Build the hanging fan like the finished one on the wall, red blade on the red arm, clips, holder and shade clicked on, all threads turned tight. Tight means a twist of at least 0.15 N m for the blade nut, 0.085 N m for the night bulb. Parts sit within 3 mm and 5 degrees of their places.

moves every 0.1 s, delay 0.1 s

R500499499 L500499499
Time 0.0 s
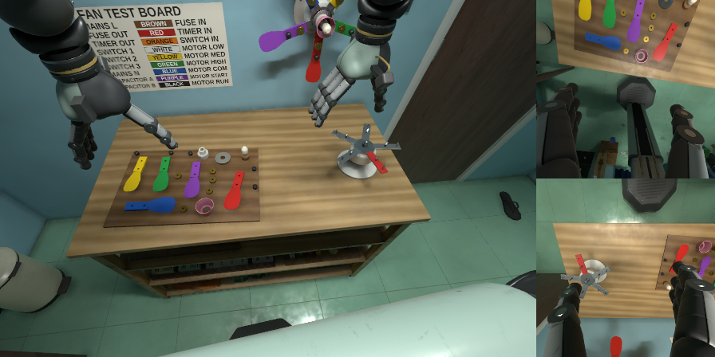C552 R542577361500600499402500482126t500425645i523574647m500574647r477574647e593495306 L433577331500600499598500518126t500576645i523426647m500426647r477426647e390490270 E489552

R500497499 L500497499
R500490498e498492502 L500491498e501492502
R500482498e498483502 L500482498e501483502
R500475498e497477501 L500475498e501478501
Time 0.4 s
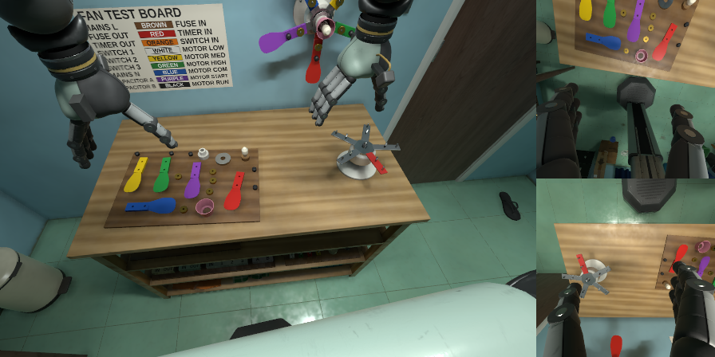C552 R542577360500600499402500482126t500425645i523574647m500574647r477574647e592496306 L433576331500600499598500518126t500576645i523426647m500426647r477426647e390491270 E489553

R500473498e496477501 L500473498e502478501
R500475499e497478501 L500476499e502479502
R500479499e497480502 L500480499e502480502
R499480499e498481502 L500480499e501480502
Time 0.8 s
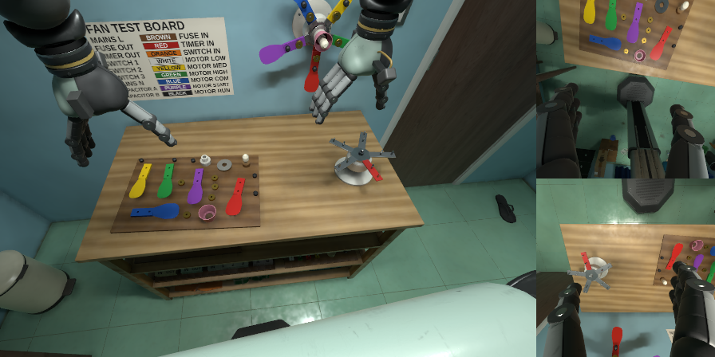C552 R542575361500600499402500482126t500425645i523574647m500574647r477574647e592495306 L433575331500600499598500518126t500576645i523426647m500426647r477426647e390490270 E489552

R499483499e498482503 L500482499e500482503
R500489498e499486504 L500488498e499486504
L500496498e500493503
hold
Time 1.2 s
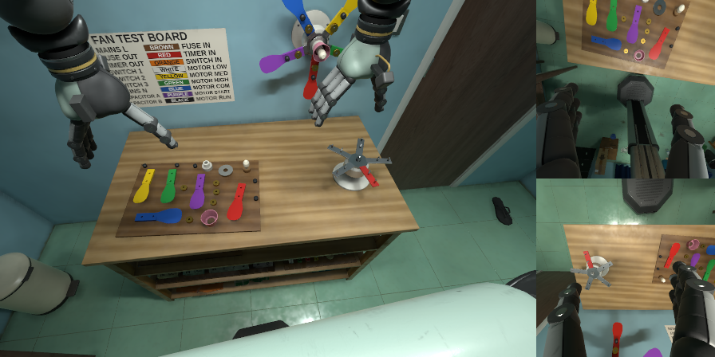C552 R542577360500600499402500482126t500425645i523574647m500574647r477574647e592495306 L433577331500600499598500518126t500576645i523426647m500426647r477426647e390490270 E489552

R500499499
hold
hold
B500500498
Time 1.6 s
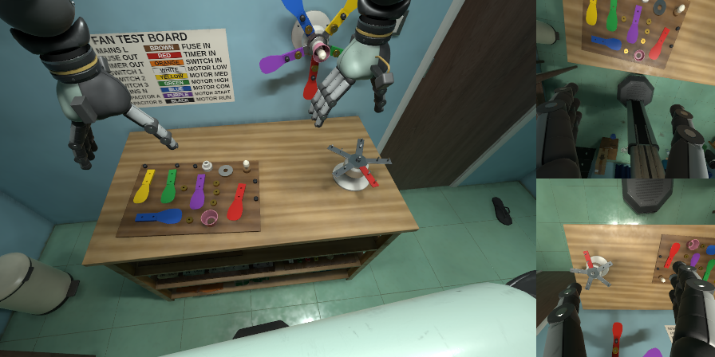C552 R542577360500600499402500482126t500425645i523574647m500574647r477574647e592495306 L433577331500600499598500518126t500576645i523426647m500426647r477426647e390490270 E489552

B501500493
B502501485
B503502476
B504502468
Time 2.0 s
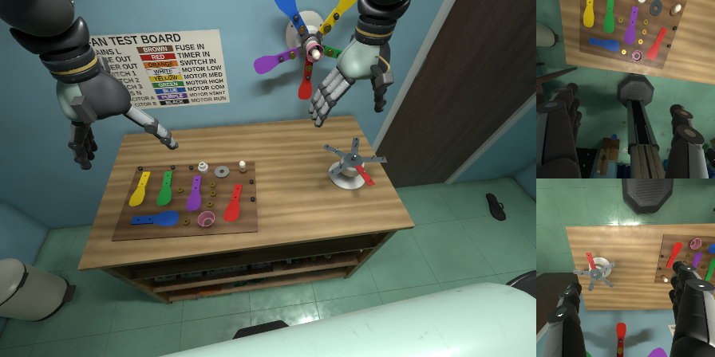C552 R542577361500600499402500482126t500425645i523574647m500574647r477574647e592495307 L433577331500600499598500518126t500576645i523426647m500426647r477426647e390490270 E489552

B505502459
B505502452
B506503445
B507503439
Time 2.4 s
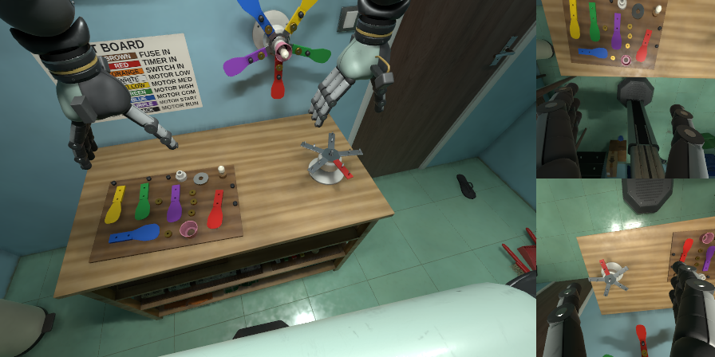C552 R542577360500600499402500482126t500425645i523574647m500574647r477574647e591495307 L433577331500600499598500518126t500576645i523426647m500426647r477426647e390490268 E489552

B508504433
B508504429
B509504424
B510504420
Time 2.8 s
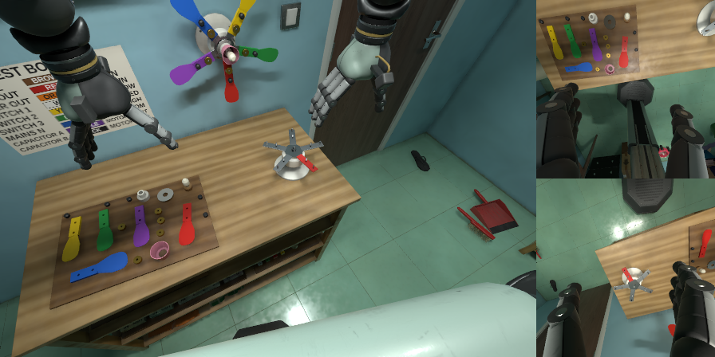C552 R542577361500600499402500482126t500425645i523574647m500574647r477574647e590495308 L433577331500600499598500518126t500576645i523426647m500426647r477426647e389490267 E489552

B510504420
B509504420
L500499498 B509504417
B509504419
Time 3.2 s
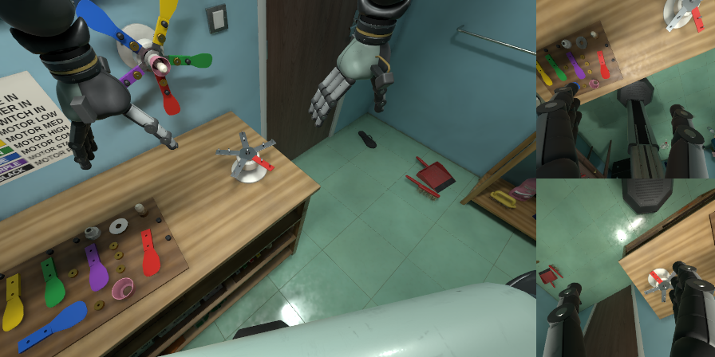C552 R542577360500600499402500482126t500425645i523574647m500574647r477574647e590495308 L433577331500600499598500518126t500576645i523426647m500426647r477426647e389490266 E489552

B510504421
B509504423
B509504425
B508504431
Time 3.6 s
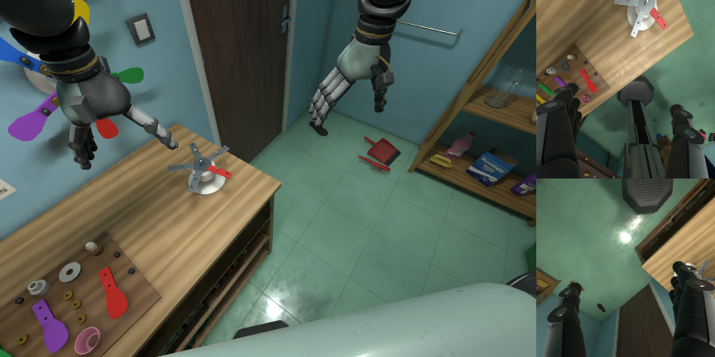C552 R542577360500600499402500482126t500425645i523574647m500574647r477574647e590495308 L433577331500600499598500518126t500576645i523426647m500426647r477426647e389490267 E489552

B508504436
B507503440
B506503447
B505502455
